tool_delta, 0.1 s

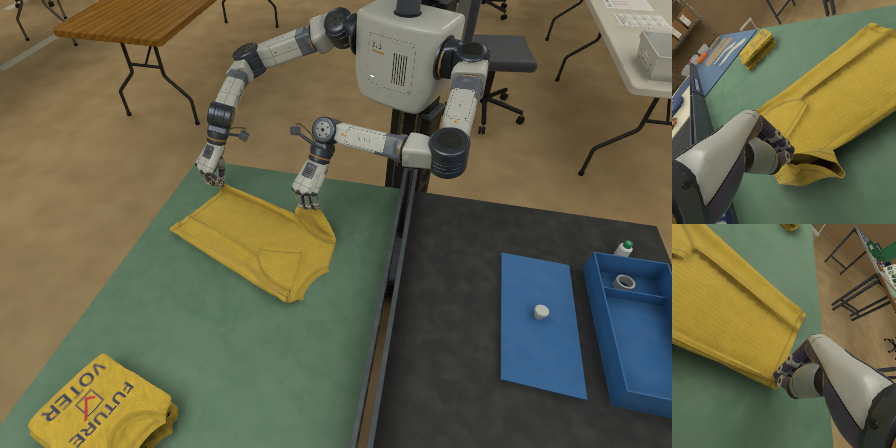R -381 915 1088, 8 99 11, -56 14 -82, 0, tips 14 41 125, 22 48 125, 5 48 126, -13 47 122, -28 48 109. L -90 854 923, 2 100 4, 56 -5 83, 0, tips 14 -43 124, 22 -50 126, 5 -48 125, -13 -46 122, -28 -49 109. Camera 1769, 0 71 70, 100 0 0

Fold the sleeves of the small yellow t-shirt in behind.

R500514495504500500500t507543473i496476486m500487492r500501500l500500500 L500458491499500500500t508460475i496524487m500512493r500500500l500500500
